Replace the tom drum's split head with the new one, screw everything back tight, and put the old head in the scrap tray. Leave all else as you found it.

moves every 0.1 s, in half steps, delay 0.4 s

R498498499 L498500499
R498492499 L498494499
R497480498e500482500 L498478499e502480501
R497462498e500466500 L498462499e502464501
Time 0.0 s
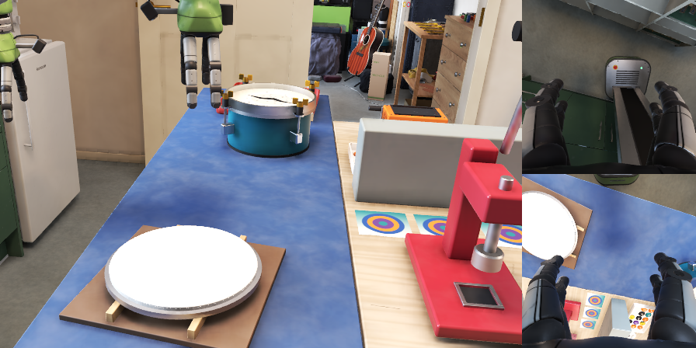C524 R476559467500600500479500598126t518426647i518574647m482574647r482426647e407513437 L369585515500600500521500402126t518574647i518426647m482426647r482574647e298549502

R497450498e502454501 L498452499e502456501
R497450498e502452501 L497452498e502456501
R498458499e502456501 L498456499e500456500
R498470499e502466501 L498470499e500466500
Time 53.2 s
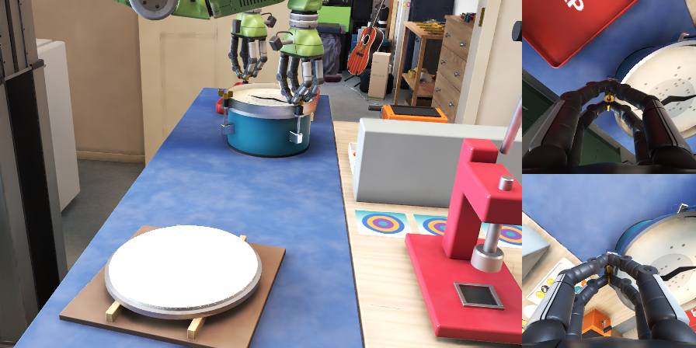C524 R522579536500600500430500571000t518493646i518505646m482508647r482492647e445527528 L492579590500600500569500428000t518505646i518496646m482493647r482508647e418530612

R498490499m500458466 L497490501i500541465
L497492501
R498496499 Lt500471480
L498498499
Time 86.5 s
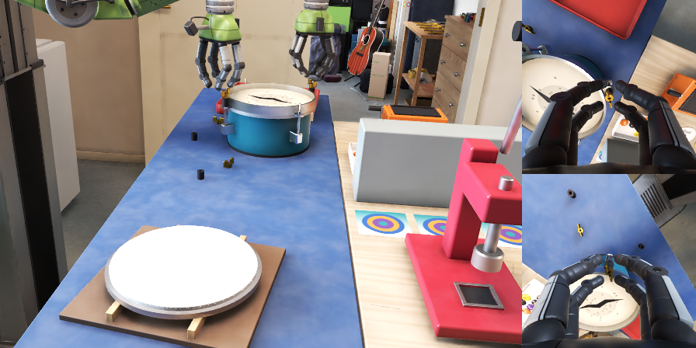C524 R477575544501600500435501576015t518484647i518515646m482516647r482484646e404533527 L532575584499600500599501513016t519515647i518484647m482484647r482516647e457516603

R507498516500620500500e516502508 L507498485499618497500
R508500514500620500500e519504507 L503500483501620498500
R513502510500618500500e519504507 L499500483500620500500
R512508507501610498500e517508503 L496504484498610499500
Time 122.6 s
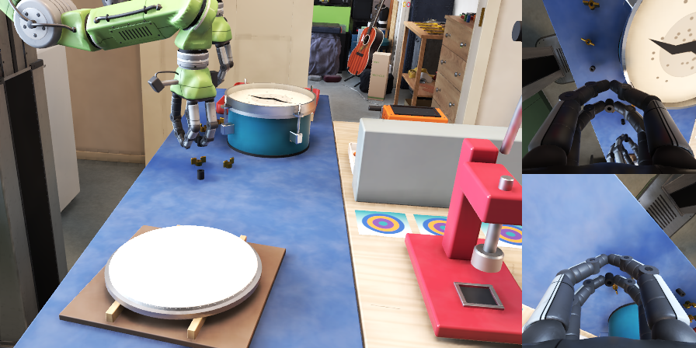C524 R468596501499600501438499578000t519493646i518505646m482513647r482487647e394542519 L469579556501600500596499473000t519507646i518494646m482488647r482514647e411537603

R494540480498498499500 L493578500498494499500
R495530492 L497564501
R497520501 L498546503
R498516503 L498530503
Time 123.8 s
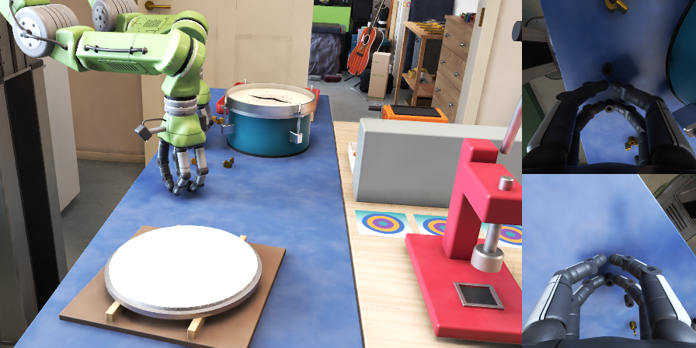C524 R465613486500600500435500576007t519487646i518510646m482515646r482485646e394546517 L460613552500600500599500485007t519512646i518489646m482486647r482515647e404550606

Rt500501500 Li500501500
hold
L499498502
R498498503
L501498503500498500500
hold
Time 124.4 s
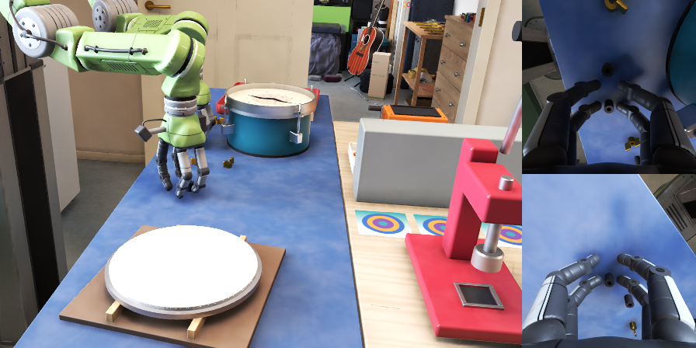C524 R465613486500600500435500576023t519481647i518519647m482519646r482481647e394546517 L460613552500600500599500485022t519519647i518481647m482481647r482519647e404550606

R499498502 L499500502500500500500
hold
R499496502 L497496501
R499488502 L497484501
R499476502 L499466502
R502460508500506500500 L498440503500496500500
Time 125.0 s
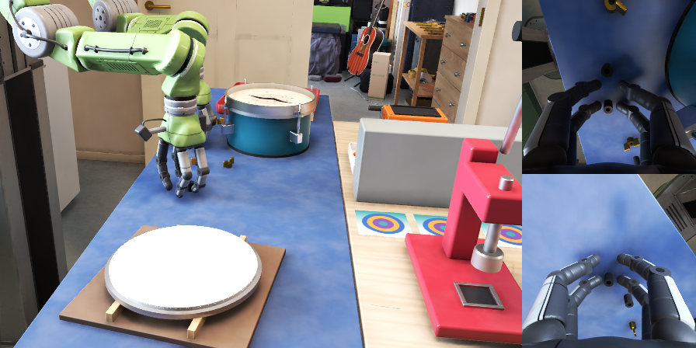C524 R465613487500600500435500576022t519481647i518519647m482519646r482481647e394546517 L460613552500600500599500486022t519519647i518481647m482481647r482519647e404550606

R509446520500512500500 L497418505500490500500
R524444541500522500500 L506402509500484500500
R539448559500530500500 L517398518502478501500
R547450569500536500500 L535404531502468501500
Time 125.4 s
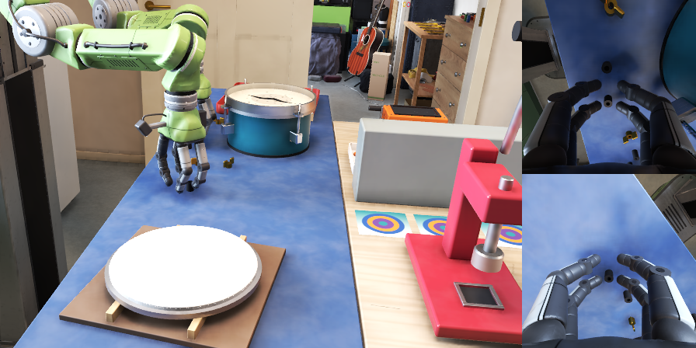C524 R465610487500600500435500576022t519481647i518519647m482519646r482481647e394546517 L460608552500600500599500486022t519519647i518481647m482481647r482519647e404550606

R550452572502538501500 L552418541502456501500
R550452572502536501500 L565444551501446503500
R549452570500536500500 L573466556502440501500
R544456566501534498500 L580484561500438500500
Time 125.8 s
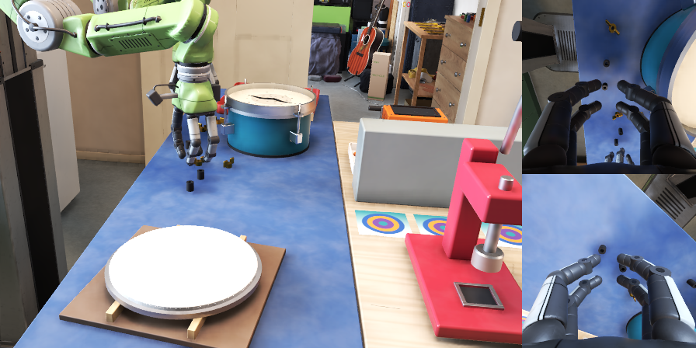C524 R471598496500600500450500587022t519481647i518519647m482519646r482481647e397543518 L463587555501600500600499500022t519519647i518481647m482481647r482519647e406544605

R541458563503532499500 L580496561501436498500
R539460559502528501500 L577502558501438498500
R538464553500526500500 L573500554501442498500
R534472549501526498500 L567500548501446498500
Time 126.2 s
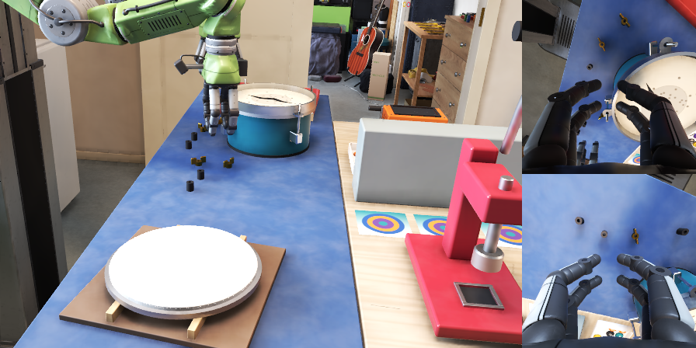C524 R482588511500600499476501597022t519481647i518519647m482519646r482481647e406540519 L478577566500600500592500539022t519519647i518481647m482481647r482519647e414537604

R530480546501524498500 L561500542501452498500
R528486543501522498500 L553500537501458498500
R524490538500520500500 L546498533501462498500
R522492532500516500500 L539498528499468497500
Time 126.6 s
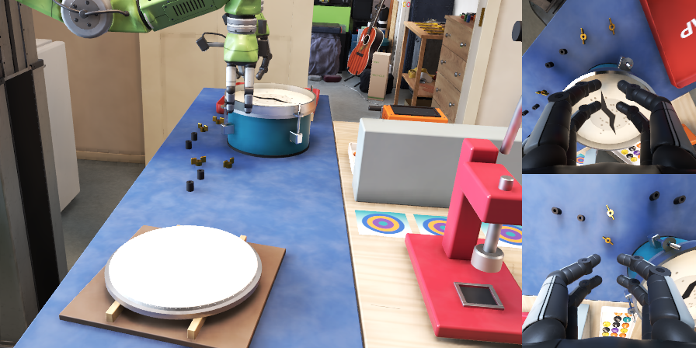C524 R491580524500600499497501600022t519481647i518519647m482519646r482481647e415537522 L494577578500600500565500576022t519519647i518481647m482481647r482519647e425537605

R518496528501514498500 L533498523499474497500
R514498523501510498500 L526500518501478498500
R508496517501508498500 L519498514500484500500
R505496510500506500500 L513498510500490500500
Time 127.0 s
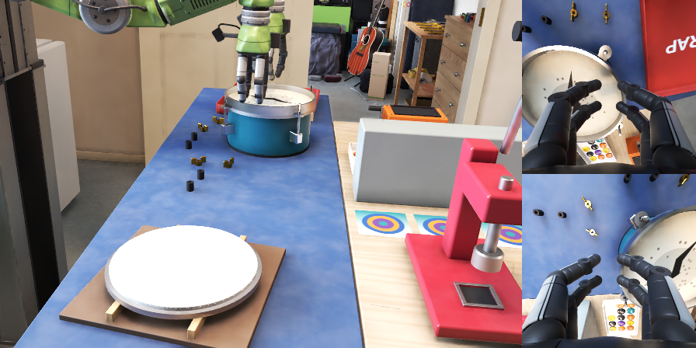C524 R497578532500600499513501599022t519481647i518519647m482519646r482481647e422535525 L506577585499600500539500592022t519519647i518481647m482481647r482519647e434536606

R503496507500504500500 L507498504501494498500
hold
hold
hold
